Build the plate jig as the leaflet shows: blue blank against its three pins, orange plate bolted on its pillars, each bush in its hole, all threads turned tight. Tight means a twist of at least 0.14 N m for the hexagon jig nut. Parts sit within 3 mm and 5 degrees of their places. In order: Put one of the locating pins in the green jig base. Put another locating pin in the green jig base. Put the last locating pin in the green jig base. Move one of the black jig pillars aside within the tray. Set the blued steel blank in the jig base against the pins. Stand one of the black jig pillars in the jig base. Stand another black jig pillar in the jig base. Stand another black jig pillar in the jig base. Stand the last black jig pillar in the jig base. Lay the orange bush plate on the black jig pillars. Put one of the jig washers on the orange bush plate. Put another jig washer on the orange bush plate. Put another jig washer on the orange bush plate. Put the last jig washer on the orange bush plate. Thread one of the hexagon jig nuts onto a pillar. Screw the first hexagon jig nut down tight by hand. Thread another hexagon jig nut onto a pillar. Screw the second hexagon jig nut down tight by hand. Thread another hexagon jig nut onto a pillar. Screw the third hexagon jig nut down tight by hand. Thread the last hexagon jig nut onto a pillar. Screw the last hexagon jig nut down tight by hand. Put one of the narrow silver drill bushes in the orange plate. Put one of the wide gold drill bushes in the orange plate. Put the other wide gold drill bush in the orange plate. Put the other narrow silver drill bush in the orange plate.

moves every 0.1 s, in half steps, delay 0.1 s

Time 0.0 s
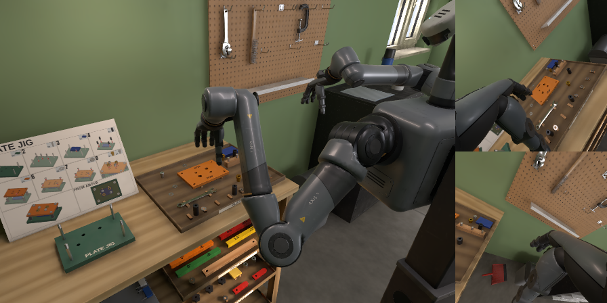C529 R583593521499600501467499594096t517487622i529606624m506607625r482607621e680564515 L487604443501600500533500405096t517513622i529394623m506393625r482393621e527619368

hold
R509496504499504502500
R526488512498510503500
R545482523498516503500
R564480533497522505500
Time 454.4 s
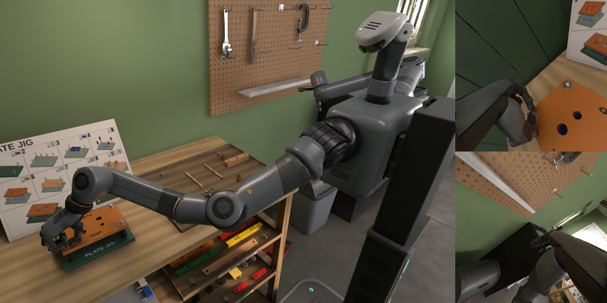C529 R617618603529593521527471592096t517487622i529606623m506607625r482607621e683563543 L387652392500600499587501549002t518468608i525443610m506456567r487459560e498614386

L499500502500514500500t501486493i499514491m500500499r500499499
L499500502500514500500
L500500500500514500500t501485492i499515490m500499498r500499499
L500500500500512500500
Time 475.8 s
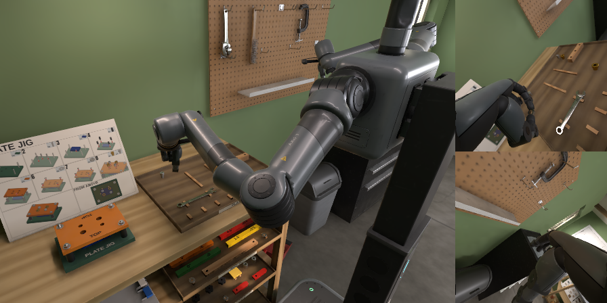C529 R617586603529593521527470592096t517487622i529606623m506607625r482607621e683531544 L452626453501600501531501405002t517467607i525443609m506455565r487458558e517584362

L406468447499462502500
L407468448500462500500
L407468448500462500500
L406468449499464502500
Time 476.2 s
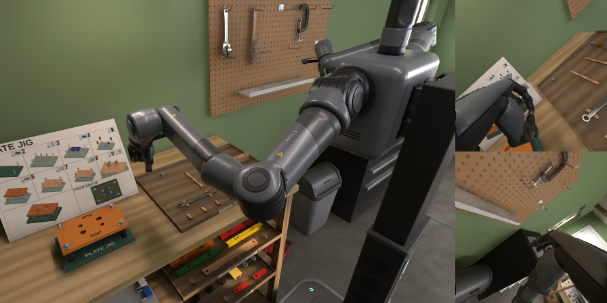C529 R617586603529593521527470592096t517487622i529606623m506607625r482607621e683531544 L432619442500600501555500417002t517467607i525443609m506455565r487458558e513581364

L406468449499464502500
L407468448499462502500
L406468447499462502500
L407468448499464502500
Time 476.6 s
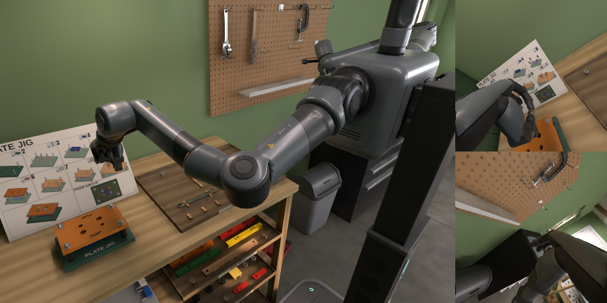C529 R617586603529593521527470592096t517487622i529606623m506607625r482607621e683531544 L412612430501600500576500435002t517467607i525443609m506455565r487458558e506577369

L406468449499464502500
L406470449499462502500
L405470448499462502500
L408474451499462502500
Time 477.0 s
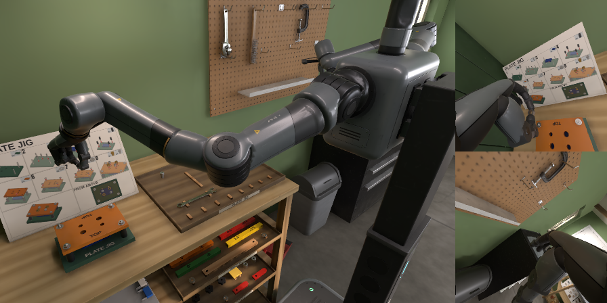C529 R617586603529593521527470592096t517487622i529606623m506607625r482607621e683531544 L391605419501600500591500458002t517467607i525443609m506455565r487458558e496571379

L420480458499462502500
L439488469499466502500
L462498482499480502500
L481506492
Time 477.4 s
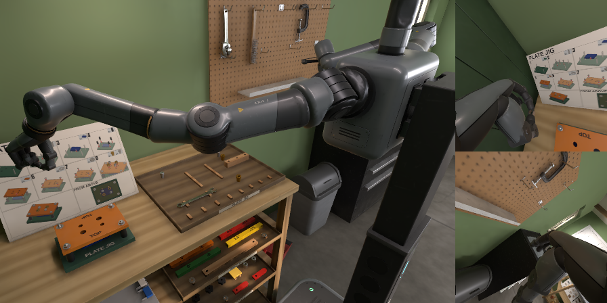C529 R617586603529593521527470592096t517487622i529606623m506607625r482607621e683531544 L374601410501600501599499485002t517467607i525443609m506455565r487458558e487562398

hold
L498502499
hold
L500500500499500502500
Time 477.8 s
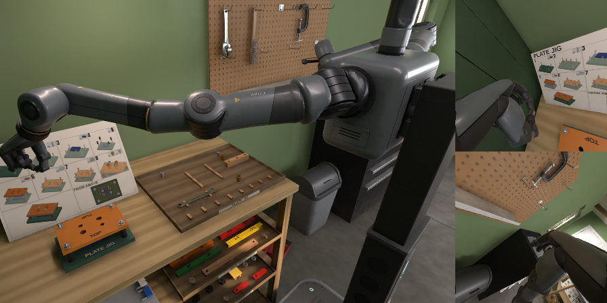C529 R617586603529593521527470592096t517487622i529606623m506607625r482607621e683531544 L372601409500600500599500487002t517467607i525443609m506455565r487458558e485558404

hold
hold
L500500500
R500506500e500508500 L500506500e498502506
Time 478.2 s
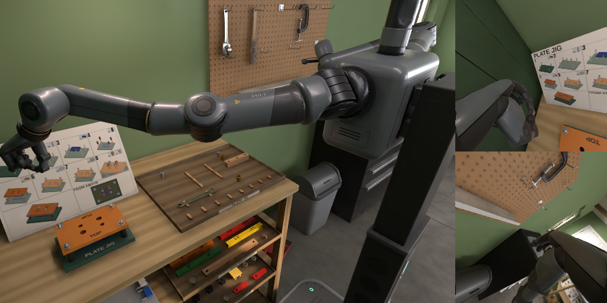C529 R617586603529593521527470592096t517487622i529606623m506607625r482607621e683531544 L372601409500600500599500487002t517467607i525443609m506455565r487458558e485559403

R500518500e500518500 L500518500e499512504
R500530500e500528500 L500530500e499526502
R500538500e500534500 L500538500e500534500
R500542500e500536500 L499542502e499536502
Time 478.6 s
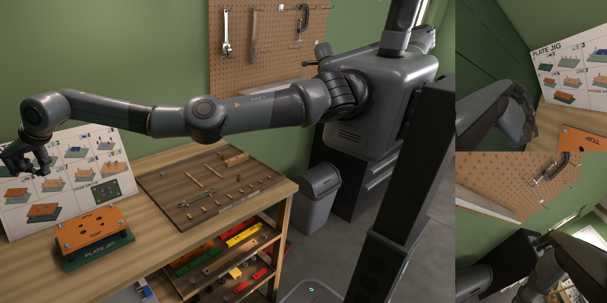C529 R617590603529593521527471592096t517487622i529606623m506607625r482607621e683534544 L372605408500600500599500487002t517467607i525443609m506455565r487458558e485562404

R500542500e500538500 L500542500e499538502
R502536501e500536500 L500536500e500536500
R502532501e501534498 L502532501e500534500
R500532500e500532500 L500530500e500532500
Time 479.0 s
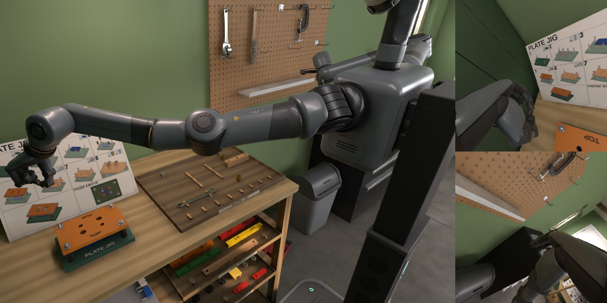C529 R617599603529593521527471592096t517487622i529606623m506607625r482607621e682542544 L372614409500600500599500487002t517467607i525443609m506455565r487458558e485570404

R501534498e500534500 L500534500e500534500
R500536500e501536498 L501536498e500536500
R500532500e500532500 L500532500e500534500
R500532500e500534500 L500532500e500534500
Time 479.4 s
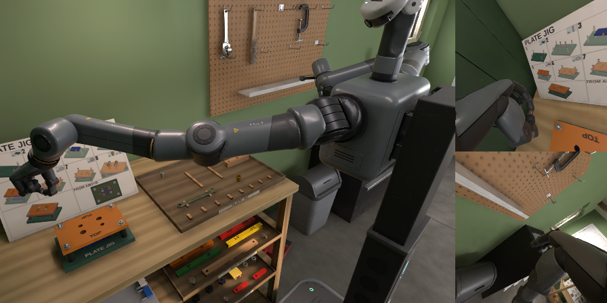C529 R617606603529593521527470592096t517487622i529606623m506607625r482607621e682550544 L372621409500600500599500487002t517467607i525443609m506455565r487458558e485577404

R500534500e501536498 L500534500e500534500
R501538498e500536500 L502536501e500536500
R500532500e500532500 L500532500e500534500
R500536500e500534500 L500536500e500534500
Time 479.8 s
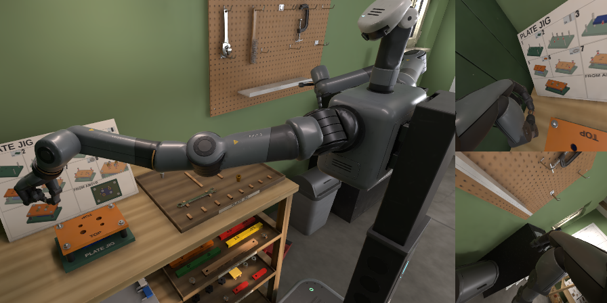C529 R617613603529593521527470592096t517487622i529606623m506607625r482607621e682557544 L372629409500600500599500487002t517467607i525443609m506455565r487458558e485585404

R500534500e501534498 L501532498e500534500
R500532500e500534500 L501532498e500532500
R502530501e501532498 L500530500e500530500
R502532501e501532498 L500530500e498532499
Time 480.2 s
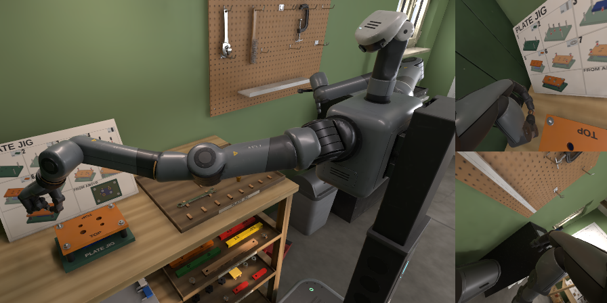C529 R617620603529593521527470592096t517487622i529606623m506607625r482607621e682564544 L372636409500600500599500487002t517467607i525443609m506455565r487458558e485592404

R500534500e501534498 L500534500e500536500
R500536500e500538500 L500538500e500538500
R500536500e500538500 L502536501e497538501
R500534500e500534500 L502534501e498536499
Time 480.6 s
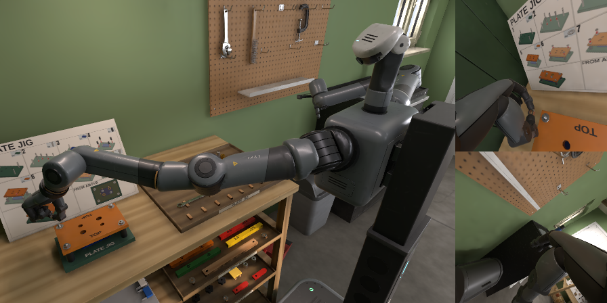C529 R617628603529593521527470592096t517487622i529606623m506607625r482607621e682572544 L372643408500600500599500487002t517467607i525443609m506455565r487458558e485600404

R500528500e501530498 L500528500e498530499
R501518498e502526497 L499516497e498524499
L501506498e497514498
Le498504499
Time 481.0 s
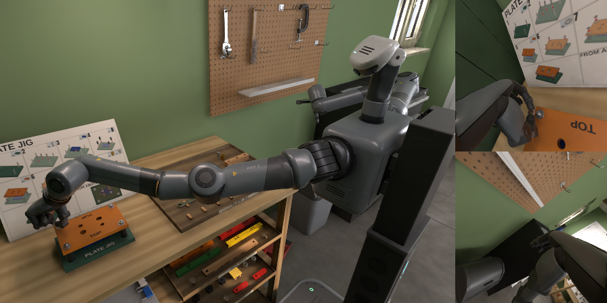C529 R617634603529593521527470592096t517487622i529606623m506607625r482607621e683579544 L372649408500600500599500487002t517467607i525443609m506455565r487458558e485606404

hold
hold
hold
hold
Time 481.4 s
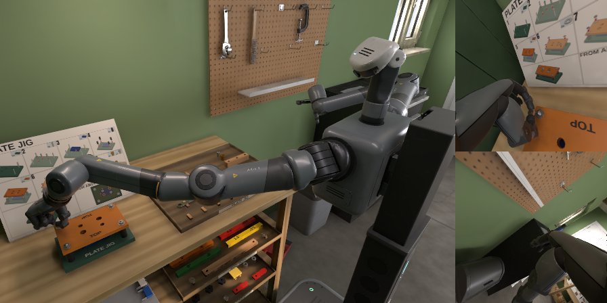C529 R617634603529593521527470592096t517487622i529606623m506607625r482607621e683579544 L372649408500600500599500487002t517467607i525443609m506455565r487458558e485607403

R500500500
hold
hold
L500500500
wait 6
L501500503
L500502507
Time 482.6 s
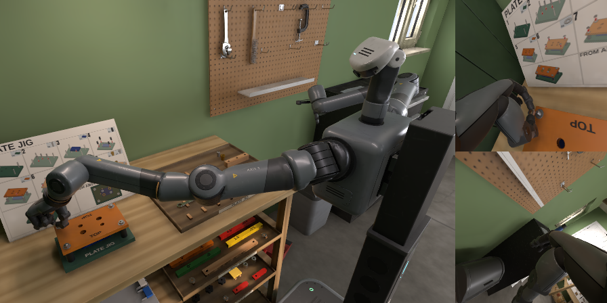C529 R617634603529593521527470592096t517487622i529606623m506607625r482607621e683579544 L372649409500600500599500487002t517467607i525443609m506455565r487458558e485607403

L502504508
L502504508
hold
L501502503
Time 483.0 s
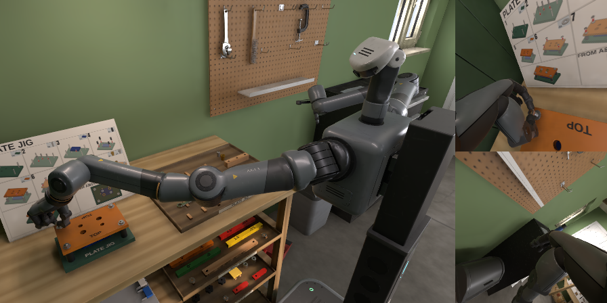C529 R617634603529593521527470592096t517487622i529606623m506607625r482607621e683579544 L372650410500600500599500487002t517467607i525443609m506455565r487458558e485608403

L500504500
L500508500
L500510500
L500510500
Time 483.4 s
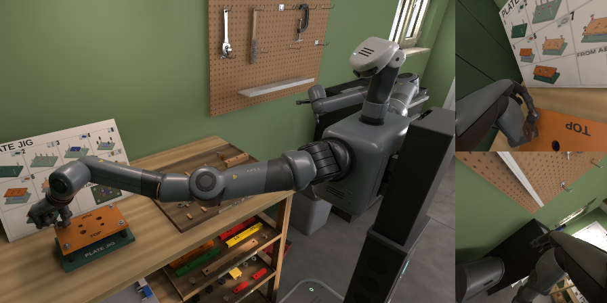C529 R617634603529593521527470592096t517487622i529606623m506607625r482607621e683579544 L372651410500600500599500487002t517467607i525443609m506455565r487458558e485608404

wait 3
Lt501497499
Lt500499500i500501500
Lt500501500i500499500
Lt500501500
Lt500502500i500498500
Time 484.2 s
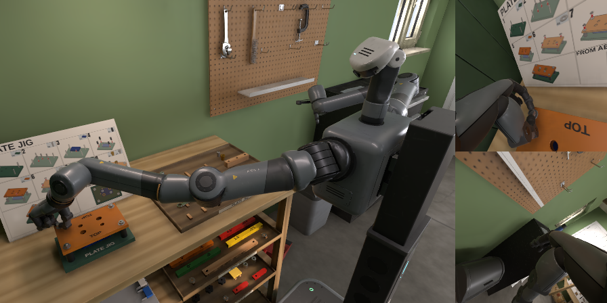C529 R617634603529593521527470592096t517487622i529606623m506607625r482607621e683579544 L372652410500600500599500487004t517469607i525442609m506455565r487458558e485609404

Li500498500
hold
Li500498500m500501502r500501502
Lt500499500i500498500m500501505r500501505
Lm500501507r500501505e498496489
Lm500500506r500501505e501492481
Lr500500504e499486480
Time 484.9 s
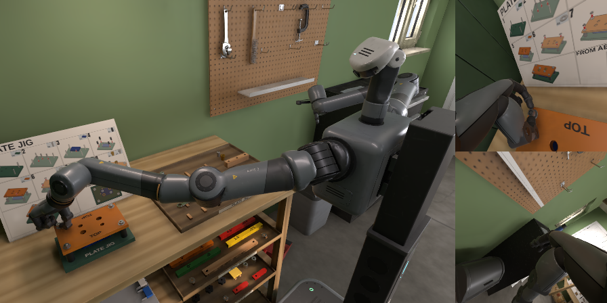C529 R617634603529593521527471592096t517487622i529606623m506607625r482607621e683579544 L372652411500600500599500487006t517470607i525439609m506456570r487459562e485608403

L500498500r500500502e499482483
Le500482486
L501500503e498482489
Le499480490
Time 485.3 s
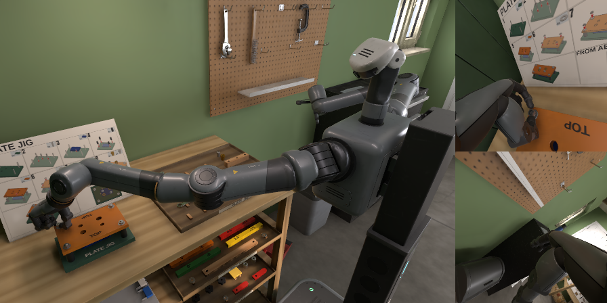C529 R617634603529593521527470592096t517487622i529606623m506607625r482607621e683579544 L372652410500600500599500487006t517469607i525439609m506456573r487459566e486605399

Le498480492
Lt501499500e499480494
L502496508
L502494518
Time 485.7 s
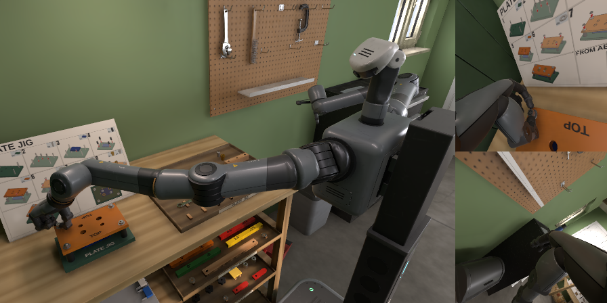C529 R617634603529593521527470592096t517487622i529606623m506607625r482607621e683579544 L372652410500600500599500487006t517469607i525439609m506456574r487460566e486601397

L491494513
L483500503t500498500
Re498500499 L489506495501500498500e487492592
L494506491t500494498e492488562
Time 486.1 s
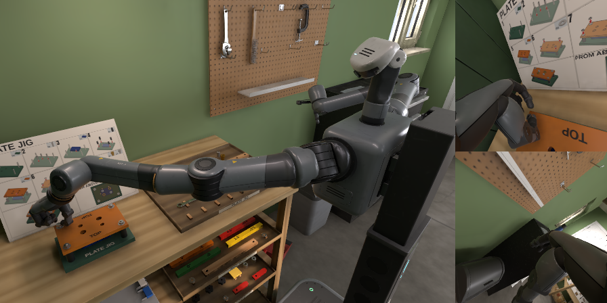C529 R618634603529593521527470592096t517487622i529606623m506607625r482607621e683579544 L371651412500600500599501487009t518473609i525439609m506456574r487460566e484600404

Lt500493497e498492525
Lt500492497
Lt499491496e500500500
Lt499490496e501498503
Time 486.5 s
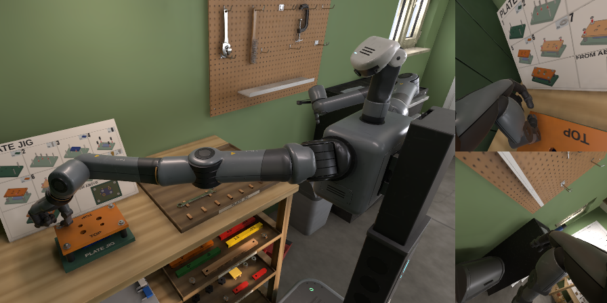C529 R618634603529593521527471592096t517487622i529606623m506607625r482607621e683579544 L371651412500600500599500487010t518474609i525439609m506456574r487460566e483599411

Lt499489496
Lt499488496
Lt499487495
Lt500486495
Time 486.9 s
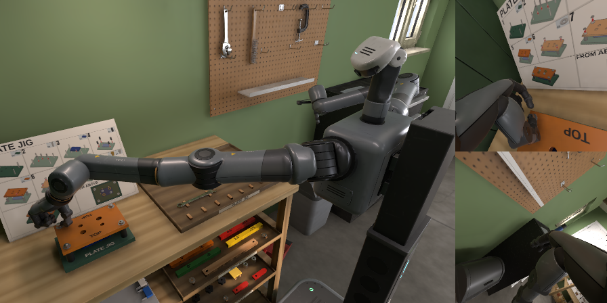C529 R618634603529593521527471592096t517487622i529606623m506607625r482607621e683579544 L371651412500600500599500487010t517473609i525439609m506456574r487460566e483599411

Lt501486495
Lt502487495
R497500501 L495504504500502500500t502487494
R497500501 Lt503486494
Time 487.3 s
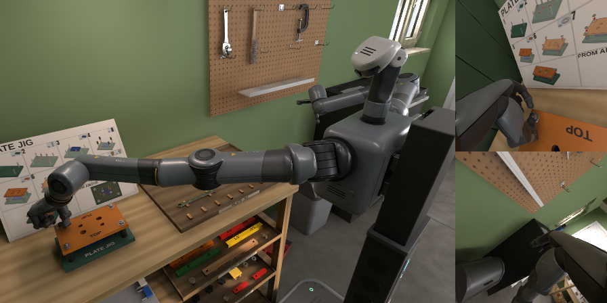C529 R618634603529593521527470592096t517487622i529606623m506607625r482607621e683579544 L371651411500600500599500488007t515471608i525439609m506456574r487460566e484599411

L498512506501500498500e504504469
L507510512e514510418
L512502522500500500500t504486494e520512412
L508496532t505489496e513510456
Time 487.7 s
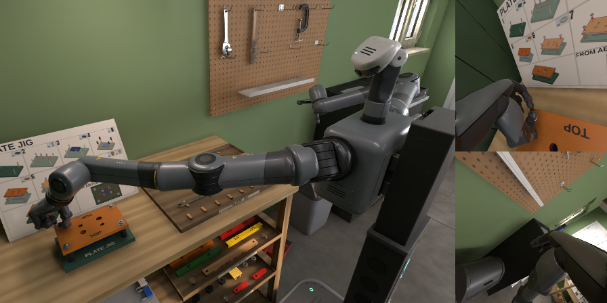C529 R618634603529593521527471592096t517487622i529606623m506607625r482607621e683579544 L372652411500600500599499487004t515468606i525439609m506456574r487460566e485600402

L497498537t505492497e499508509
L485500533
L484508521t499506503m500500501r500500501
R498500499 L488506499t498510504
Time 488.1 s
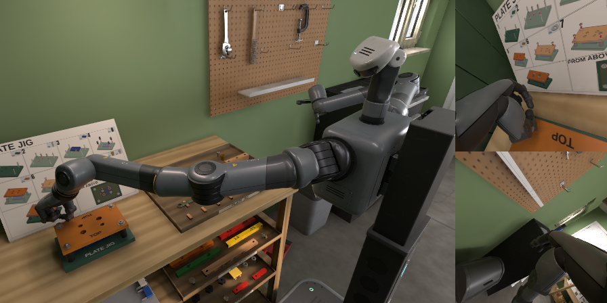C529 R618634603529593521527470592096t517487622i529606623m506607625r482607621e683579544 L372652418500600500599500487000t520458603i525439609m506456574r487460566e485602401

L492498490e492486562
R498498499 L497494491t499505502e495484547
hold
hold
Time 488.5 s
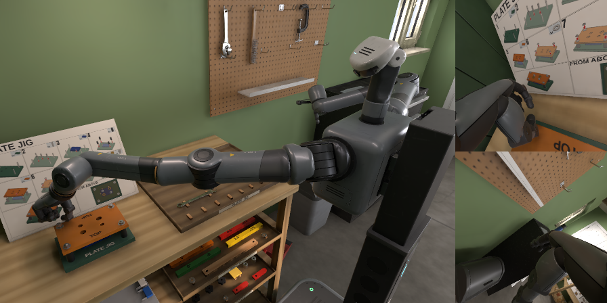C529 R617634603529593521527470592096t517487622i529606623m506607625r482607621e683579544 L370651418500600500599500487004t518468607i525439609m506456574r487460566e483600414

hold
R501498498 L502500504e504506436
Re501498498 L516498513e514506392
L524504518e514506421
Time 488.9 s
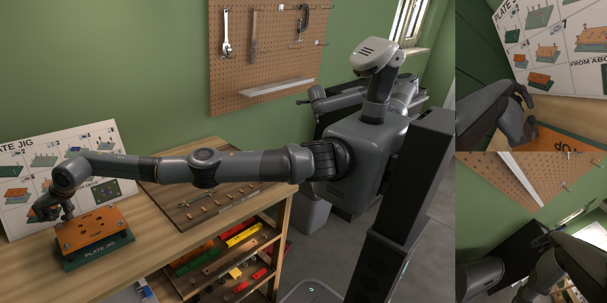C529 R617634603529593521527471592096t517487622i529606623m506607625r482607621e683580544 L369651418499600500599501487005t518469608i525439609m506456574r487460566e484600410

L508492527
R502506501 L496504528500500500500
L486504524500500500500
R502502501 L490516515499500497500e489496577
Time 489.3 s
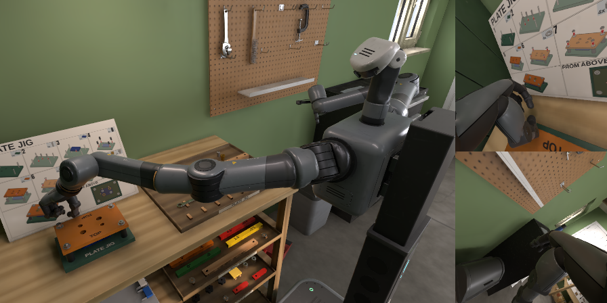C529 R617634603529593522527470592096t517487622i529606623m506607625r482607621e683579544 L372651422500600500599500487005t518469608i525439609m506456574r487460566e485601402

L492506502e492484581
R499500497 L493492496501500503500e494486549
Le497494515
L499496497
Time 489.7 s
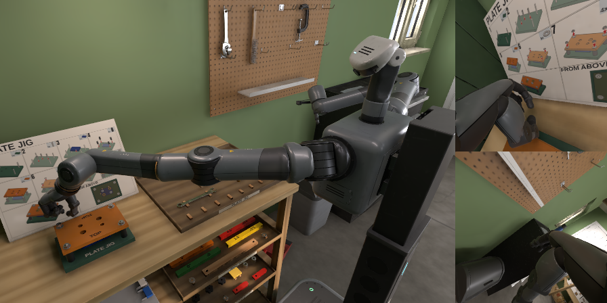C529 R617634603529593521527470592096t517487622i529606623m506607625r482607621e683578544 L370652424500600500599500487005t518469608i525439609m506456574r487460566e483599416

hold
hold
hold
Re502510497 L500494500t500502500i500498500e499506476
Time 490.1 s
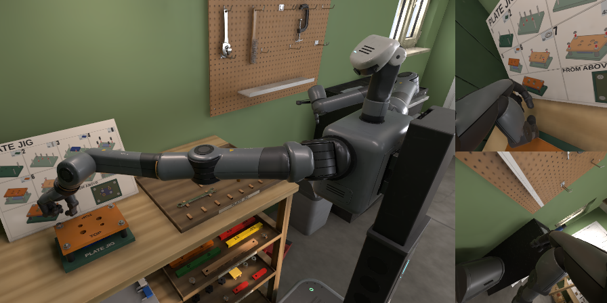C529 R617634603529593521527470592096t517487622i529606623m506607625r482607621e683578544 L370652424500600500599500487005t518469608i525439609m506456574r487460566e483599416

L503486499e502504446
L506480494498494499500e506498441
Re500496500 L508474491500488500500e507490447
L508482481500484500500
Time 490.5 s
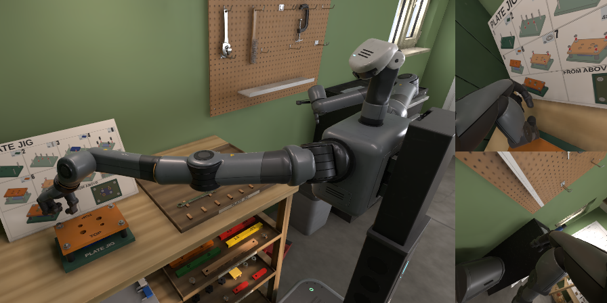C529 R617634603529593521527470592096t517487622i529606623m506607625r482607621e683580543 L370649423500600499599500489008t517470608i525437609m506456574r487460566e484599408

L506486470499484502500
L506498463499484502500
L505498460500484500500
R500498500 L504500465500486500500
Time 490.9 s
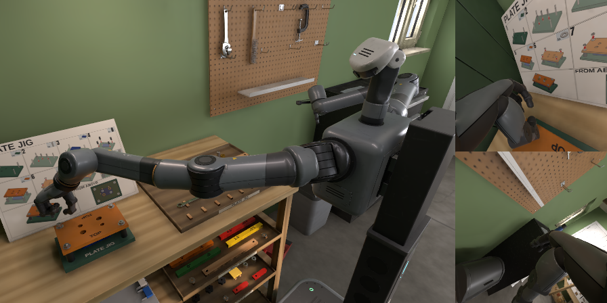C529 R617634603529593521527471592096t517487622i529606623m506607625r482607621e683579544 L372647418499600499600501501008t517471608i525437609m506456574r487460566e485597399

L504500472500486500500
L504504483500484500500
L501506491499484502500
L501506496497484501500
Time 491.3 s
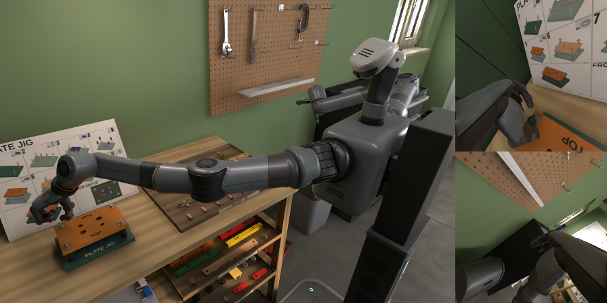C529 R617634603529593521527470592096t517487622i529606623m506607625r482607621e683579544 L372647412499600499599501512008t517471608i525437609m506456574r487460566e486597395

L499504497498486499500
L500502500500492500500
L502502501
hold
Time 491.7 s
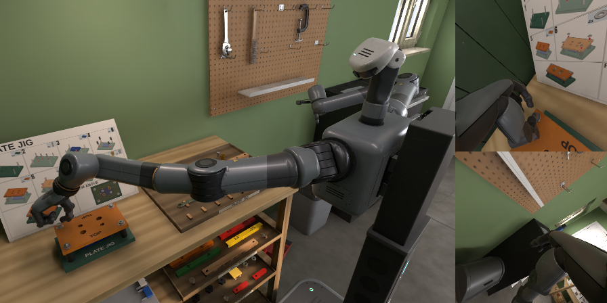C529 R617634603529593521527470592096t517487622i529606623m506607625r482607621e683579544 L372648411499600498598501521008t517471608i525437609m506456574r487460566e486598396

hold
hold
L497512508t500499500
L494522513t500496499i500503499m500500499r500500499
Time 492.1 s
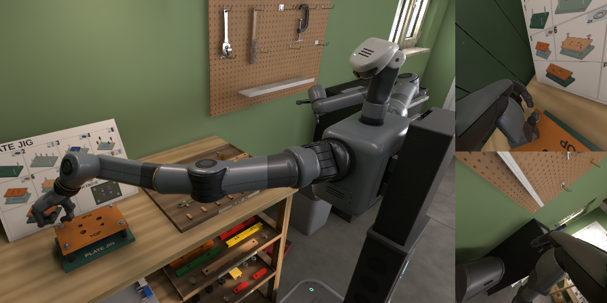C529 R617634603529593521527470592096t517487622i529606623m506607625r482607621e683579544 L372648411499600498598502521008t517471608i525437609m506456574r487460566e486598396

L488518507t500498500i500502500m500500501r500500501
L486506493t500498499i500502499m500501500r500500499
L492500480t501495498i500502499m500500497r500500497
L498502470m500500497
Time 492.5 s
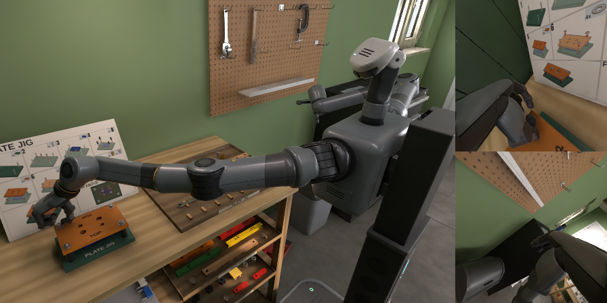C529 R618634603529593521527471592096t517487622i529606623m506607625r482607621e683579544 L371651412499600498598501521008t517472609i525439609m506456575r487460566e485600402

L507500468m500500497r500500497
L515502474m500500497r500500497
R495498497 L519504493m500500497r500500497
L519500515t499501501i500498501m500500504r500500505
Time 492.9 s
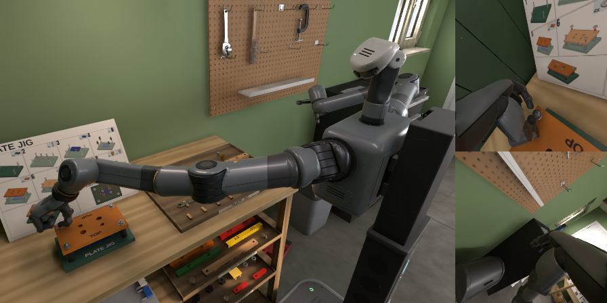C529 R618634603529593521527471592096t517487622i529606623m506607625r482607621e683579544 L372651408499600498598502521003t518467607i525441608m506456570r487459562e486599395

L510496528
L500498536
R503500502 L487502537r500500501
R506500502 L479504524t500501500i500503499
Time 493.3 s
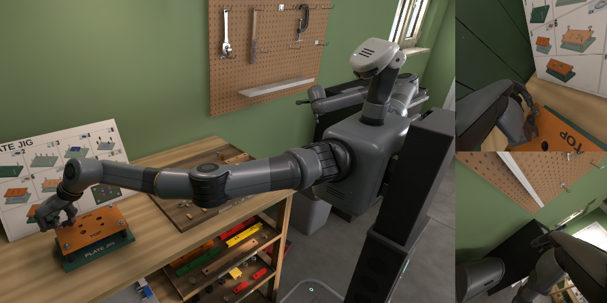C529 R617634603529593522527470592096t517487622i529606623m506607625r482607621e682579544 L374651411499600498598502522005t517468608i525436610m506457574r487460567e487598392

R503500499 L477502502
R498500499 L483500482
R496500499 L495498468
L503498463
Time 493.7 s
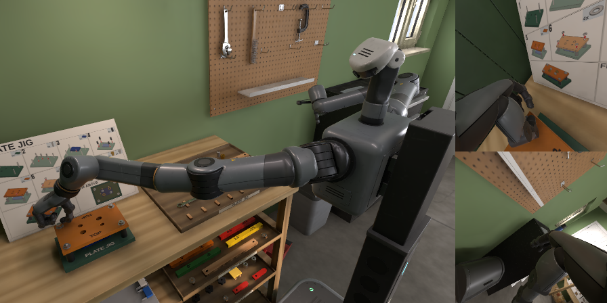C529 R618634603529593521527471592096t517487622i529606623m506607625r482607621e683579543 L370651413499600498598501521006t518470608i525439609m506456574r487460567e484601403

L511498462
R496496495 L519500467t497496499
L522500486500498500500t497495498
L518500512t499498499
